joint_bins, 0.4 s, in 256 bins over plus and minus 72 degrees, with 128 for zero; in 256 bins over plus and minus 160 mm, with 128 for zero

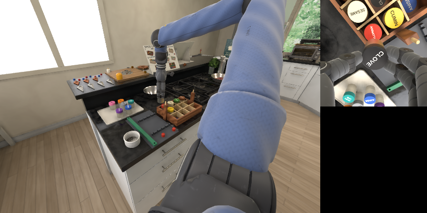R joints 4 126 -19 105 -66 31 -17, 509 -766 163, 1 1 -100, -52 85 0, 38, tips 0 -30 176, 15 31 178, -15 30 178. Torso joints 625. Base. Head -59 31. Camera 100 -84 543, 44 -73 -52, -86 -52 0

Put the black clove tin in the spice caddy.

145 130 105 131 130 127 112 38 128 128 128 128 128 128 128 128 128 128 128 128 128 128 128
